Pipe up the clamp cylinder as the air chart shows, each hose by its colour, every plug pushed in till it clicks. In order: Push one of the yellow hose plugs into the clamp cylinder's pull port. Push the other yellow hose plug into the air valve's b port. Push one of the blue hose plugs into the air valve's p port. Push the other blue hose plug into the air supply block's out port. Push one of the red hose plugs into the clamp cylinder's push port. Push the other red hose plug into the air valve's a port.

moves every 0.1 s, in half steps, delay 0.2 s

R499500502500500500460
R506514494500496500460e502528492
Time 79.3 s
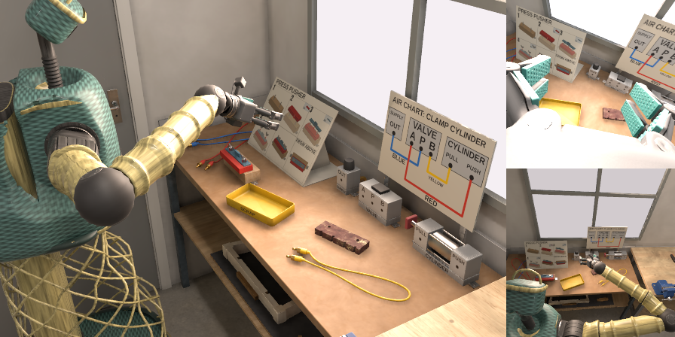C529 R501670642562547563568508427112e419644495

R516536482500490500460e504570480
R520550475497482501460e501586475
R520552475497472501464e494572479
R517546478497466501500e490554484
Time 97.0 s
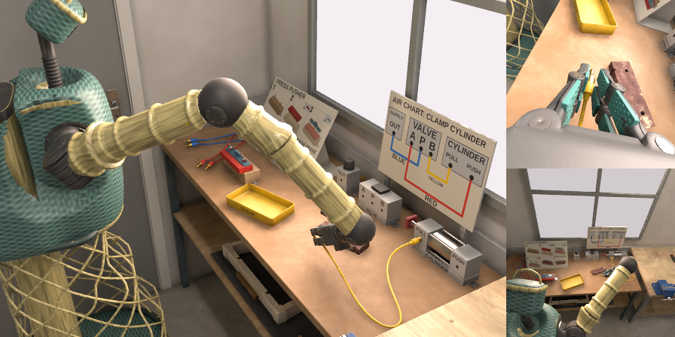C529 R539748601470560575593500537015e476627565

R531458549503560499500e455446482
R534472552503560499500e464460482
R537488555503560499500e471474479
R539502556503560499500e478494468
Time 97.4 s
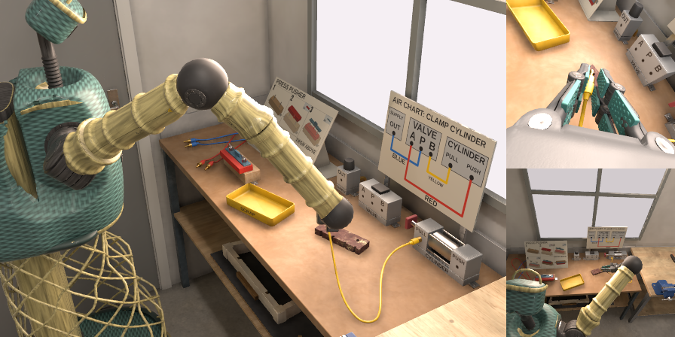C529 R545738611506558581600500493015e466614560

R538510554503558499500e483514453
R526510537501544498500
R516508522501528498500
R514510517501520498500
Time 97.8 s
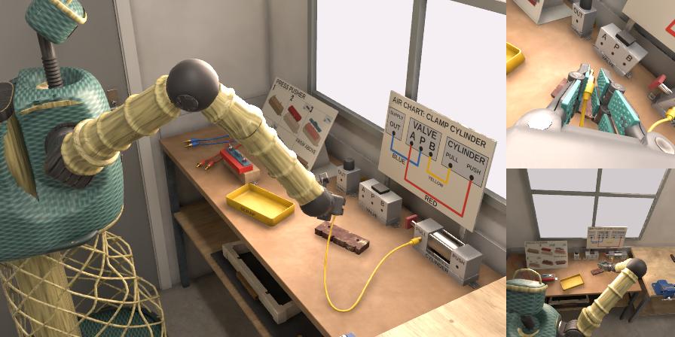C529 R553739622540556573588501452015e461612554

R514510517501518498500
R512508516500518500500e498538460
R510508514500520500500e507518492
R512512514500520500500e521486546
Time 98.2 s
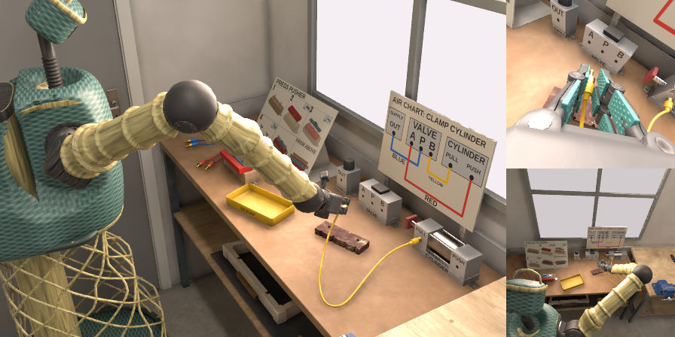C529 R557741626551556565579500438015e460619543

R514518515500524500500e534460594
R515520513501526498500e539456619
R516520509501526498500
R522522509501528498500
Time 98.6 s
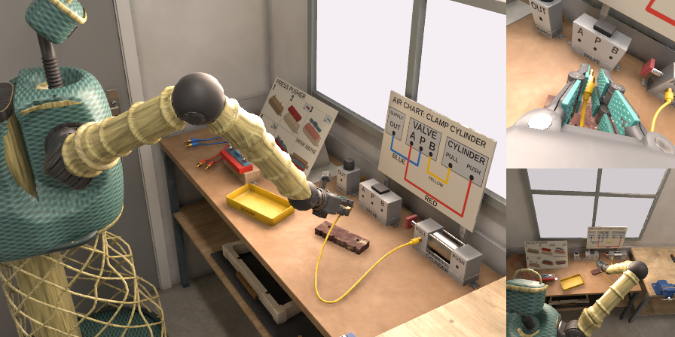C529 R560744629561555557568501426015e463618550

R535532515499532497500
R548538521499532497500
R549526525500520500500
R536510518500508500500
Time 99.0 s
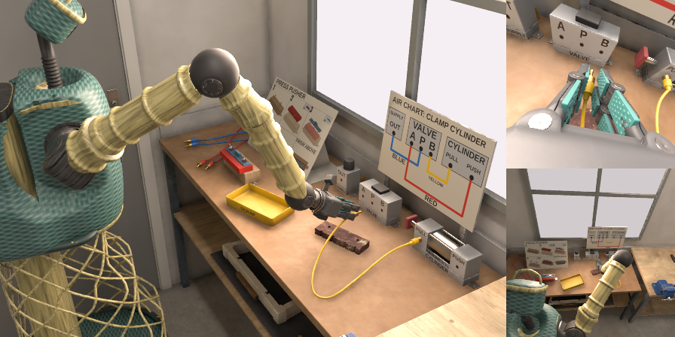C529 R566751631572554542550500414015e472613577

R519500508
R505498504
hold
hold
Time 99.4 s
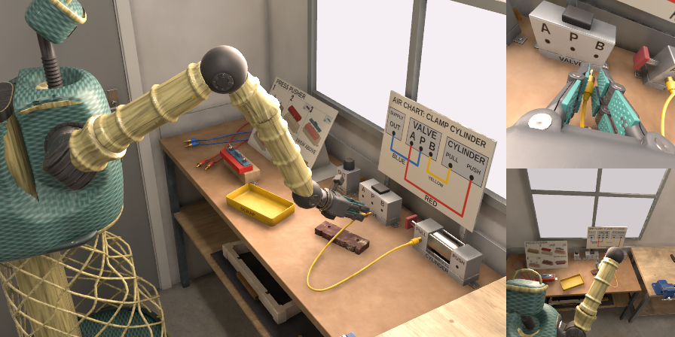C529 R572753634575554538545500411015e476616590

hold
R519500506498500499500
R538502514496498499500
R541502517
